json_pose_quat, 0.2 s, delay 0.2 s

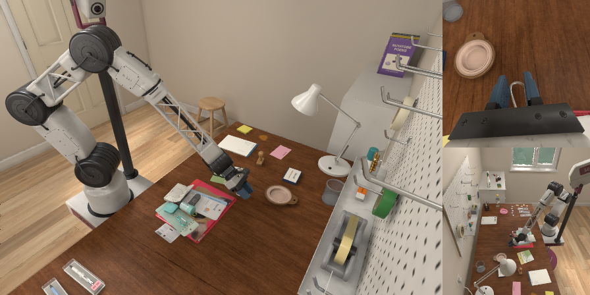R 602 317 75, 77 6 -64, 8 -100 0, 29. Camera 961 -424 901, -46 67 -58, 82 57 1
{"arm": {"position": [0.602, 0.317, 0.075], "rotation": [0.017, -0.904, -0.038, -0.426], "gripper": 0.029}}

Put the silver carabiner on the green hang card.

{"arm": {"position": [0.508, 0.356, 0.078], "rotation": [0.033, -0.903, -0.073, -0.422], "gripper": 0.025}}
